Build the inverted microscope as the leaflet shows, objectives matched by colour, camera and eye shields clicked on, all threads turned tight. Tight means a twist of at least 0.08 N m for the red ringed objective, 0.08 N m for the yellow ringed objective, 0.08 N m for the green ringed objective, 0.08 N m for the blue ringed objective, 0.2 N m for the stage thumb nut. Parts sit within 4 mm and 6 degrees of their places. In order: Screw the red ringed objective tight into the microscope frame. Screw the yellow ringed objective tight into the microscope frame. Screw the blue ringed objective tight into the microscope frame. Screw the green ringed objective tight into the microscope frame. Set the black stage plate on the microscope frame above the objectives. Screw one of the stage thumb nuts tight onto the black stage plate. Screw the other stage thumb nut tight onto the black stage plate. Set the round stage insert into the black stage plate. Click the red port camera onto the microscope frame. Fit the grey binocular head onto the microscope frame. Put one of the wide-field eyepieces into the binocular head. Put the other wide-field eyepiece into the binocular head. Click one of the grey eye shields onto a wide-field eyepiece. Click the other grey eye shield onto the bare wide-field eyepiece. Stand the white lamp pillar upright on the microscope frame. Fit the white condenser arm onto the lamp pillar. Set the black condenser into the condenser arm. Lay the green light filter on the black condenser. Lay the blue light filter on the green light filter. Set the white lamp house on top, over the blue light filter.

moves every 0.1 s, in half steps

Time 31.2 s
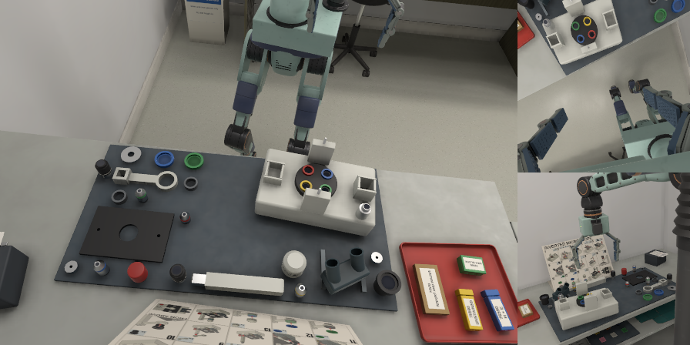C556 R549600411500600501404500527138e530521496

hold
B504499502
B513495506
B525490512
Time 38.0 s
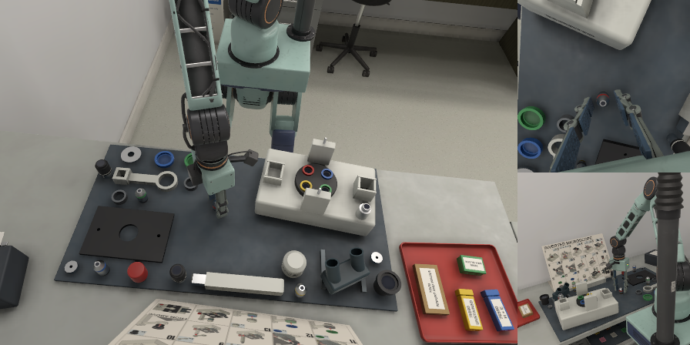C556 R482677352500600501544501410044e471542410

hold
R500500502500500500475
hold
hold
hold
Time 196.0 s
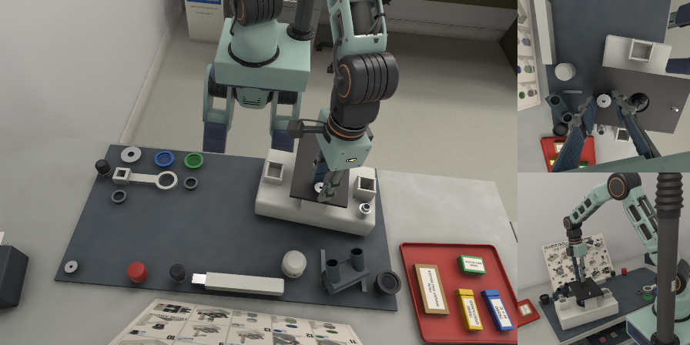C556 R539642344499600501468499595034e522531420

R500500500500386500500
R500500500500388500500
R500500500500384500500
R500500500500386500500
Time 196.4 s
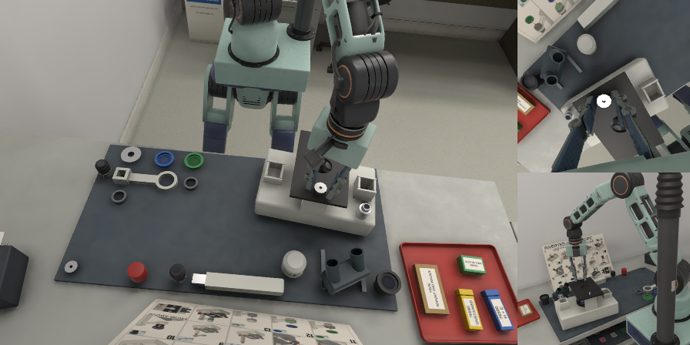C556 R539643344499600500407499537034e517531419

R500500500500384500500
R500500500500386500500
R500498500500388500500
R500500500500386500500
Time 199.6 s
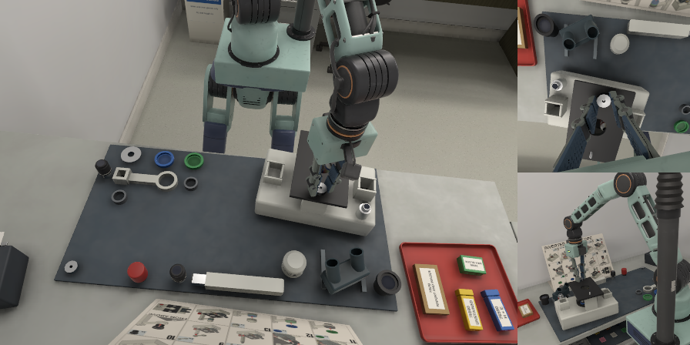C556 R539642344499600500404500473026e513531417

R502500500500612500500
R502500500500616500500
R502500500500614500500
R500500500500614498500
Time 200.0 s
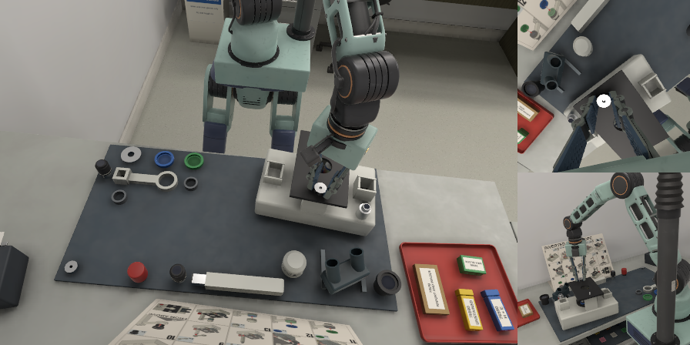C556 R539642344499600501423499564026e518531419

R500500500500614498500
R502500500500616500500
R502500500500612500500
R502500500500614500500
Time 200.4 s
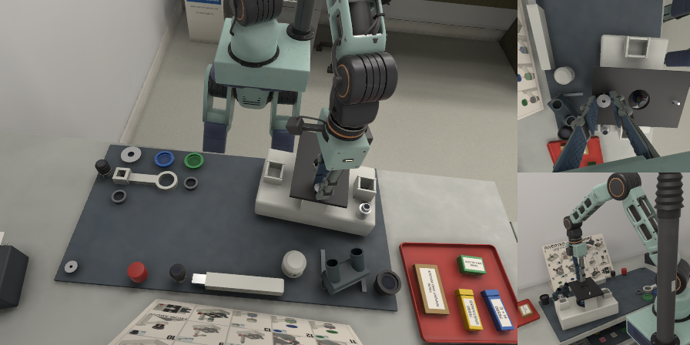C556 R539642344500600501499499600026e522531420

R502500500500616500500
R502500500500614500500e529504508
R502500500500582500500
R502500500500538500500
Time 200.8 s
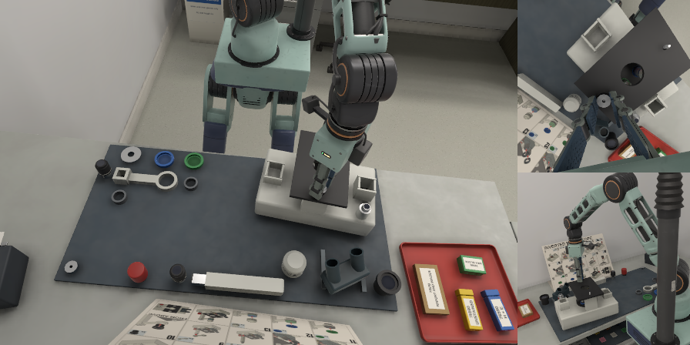C556 R539642344500600501564500577026e527532421

hold
R502500500500500500500
R502500500500500500510
R502500500500500500507
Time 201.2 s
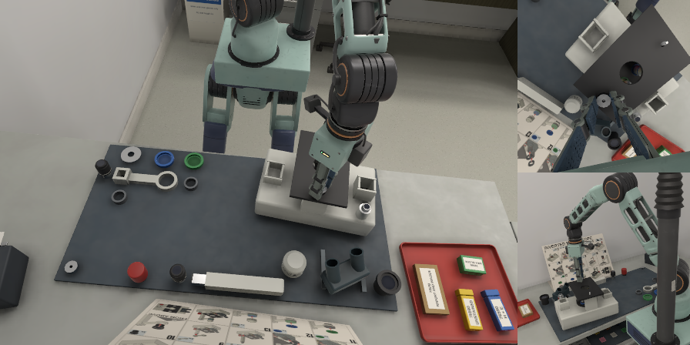C556 R539642344500600501565500576030e527532421

hold
hold
R498500500500498500500
R498500500500468500500
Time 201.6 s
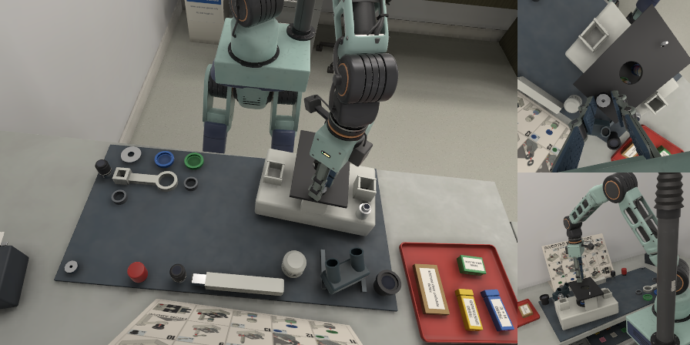C556 R539642344500600501562500578033e527532421

R500500500500422500500
R500500500500394500500
R500500500500388500500
R500500500500386500500
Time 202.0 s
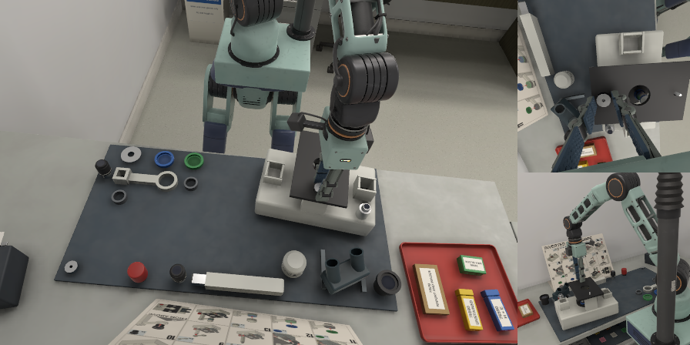C556 R539642344499600501488499599033e523531420

R500500500500386500500
R500500500500386500500
R500500500500386500500
R498500500500386500500
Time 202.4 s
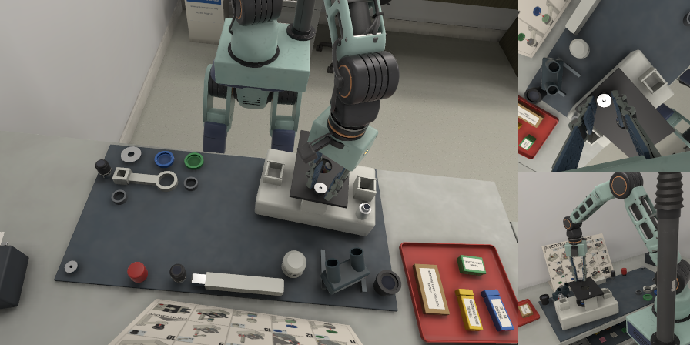C556 R539642344499600501423499564033e519531419

R500500500500388500500
R500500500500388500500
R500500500500388500500
R500500500500384500500
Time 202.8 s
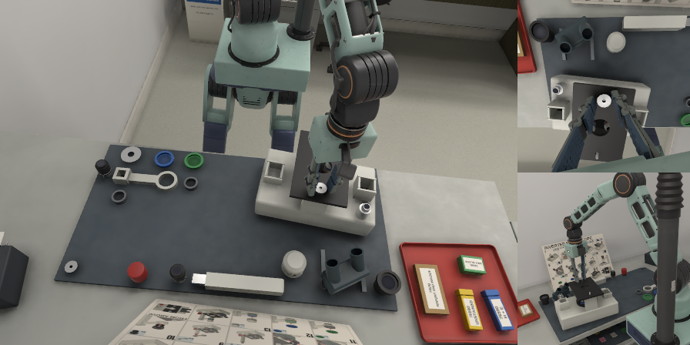C556 R539642344500600500404500473033e514531418

R500500500500388500500
R500500500500386500500
R500500500500386500500
R500500500500388500500
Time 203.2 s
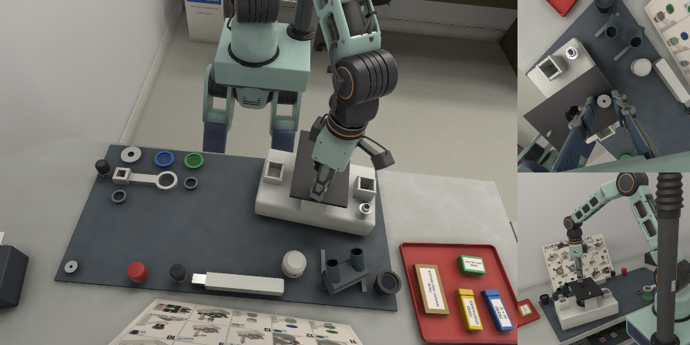C556 R539642344500600500459500409033e510531416

R500500500500386500500
R500500500500386500500
R500500500500388500500
R500500500500388500500
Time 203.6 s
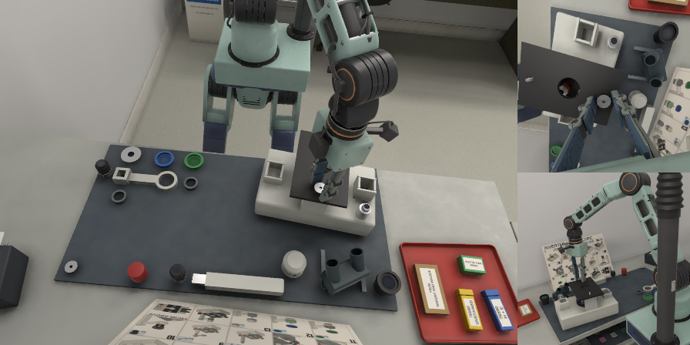C556 R539642344500600501544501410033e505532414

R498500500500388500500
R500500500500386500500
R500500500500384500486
R500500500500416500500
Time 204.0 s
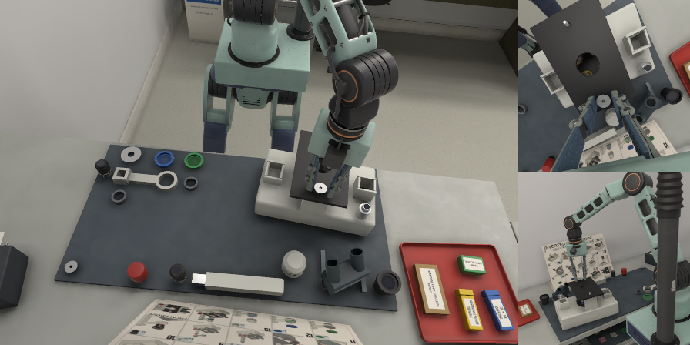C556 R539642344500600501594501465031e500533412

R500500500500462500500
hold
hold
R500500500500530500493
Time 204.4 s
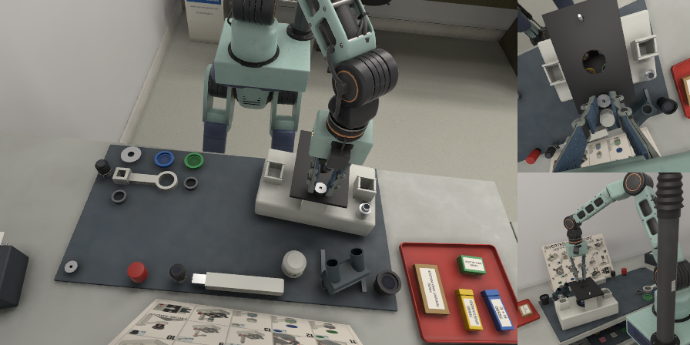C556 R539642344500600501597500478024e499534412

R500500500500576500504
R500500500500602500500
R500500500500612500500
R500500500500612500500
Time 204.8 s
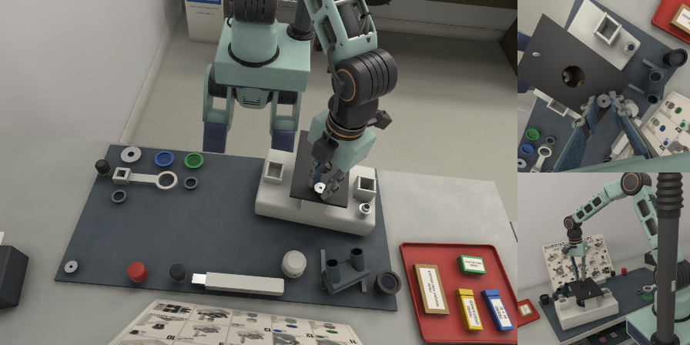C556 R539642344500600501555501416024e503532414

R500500500500610500500
R500500500500610500500
R502500500500612500500
R502500500500610500500
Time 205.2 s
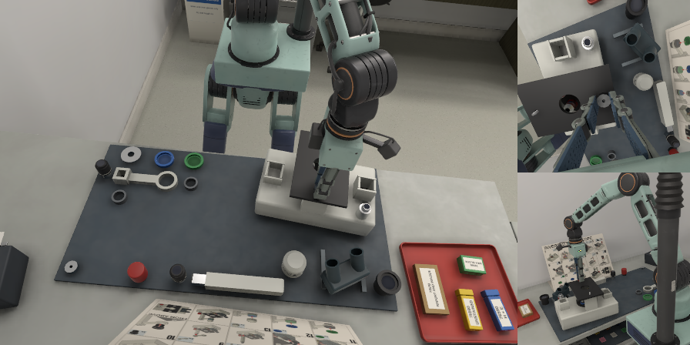C556 R539642344500600501475501403024e508531415

R500500500500612500500
R500500500500612500500
R500500500500610500500
R502500500500612500500
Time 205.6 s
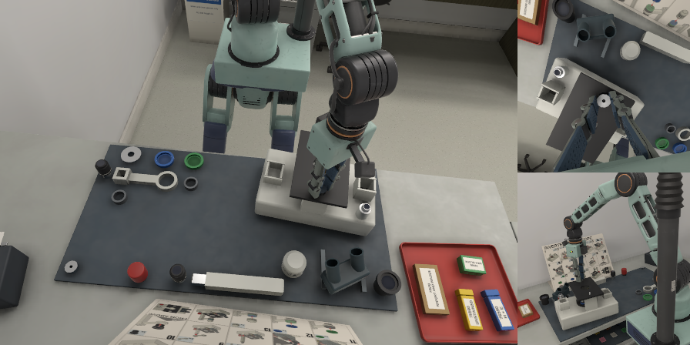C556 R539642344500600500416500446024e512531417

R502500500500610500500
R502500500500612500500
R500500500500612500500
R500500500500610500500
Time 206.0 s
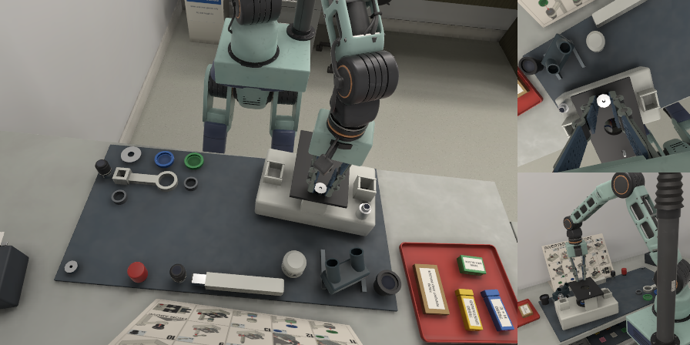C556 R539642344499600500407499537024e516531418

R502500500500612500500
R502500500500612500500
R502500500500610500500
R502500500500610498500
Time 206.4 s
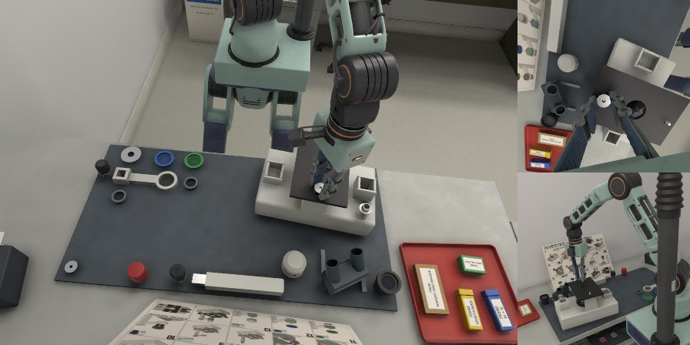C556 R539642344499600501457499590024e521531419

R502500500500608498500
R502500500500594500500
R502500500500570500500
R502500500500558500500
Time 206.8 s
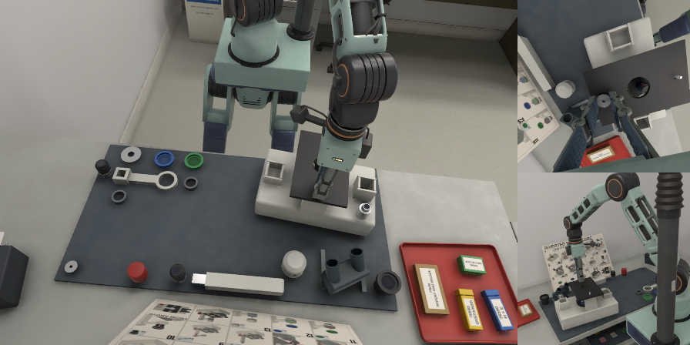C556 R539642344500600501529499596024e524532420

R502500500500554500500
R500500500500498500500
hold
hold
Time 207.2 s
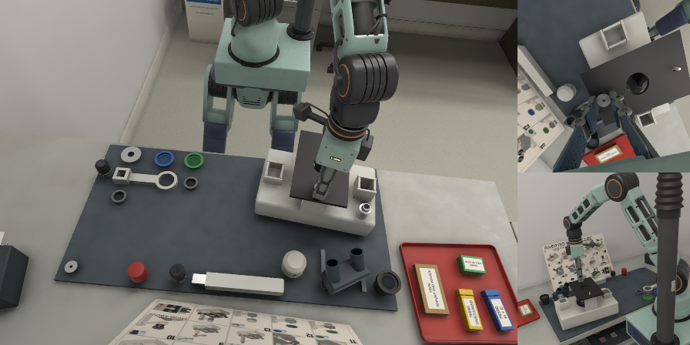C556 R539642344500600501534499594024e525532420

hold
hold
R498500500500518500500
R498500500500536500500
R498500500500530500500
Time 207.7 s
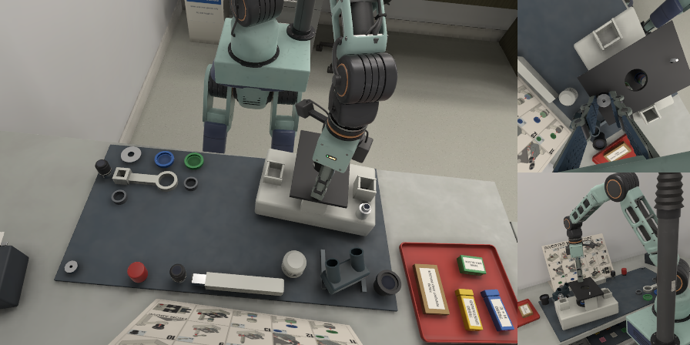C556 R539642344500600501547499588025e525532421

R500500500
hold
hold
R500500500500502500510
R500500500500502500508
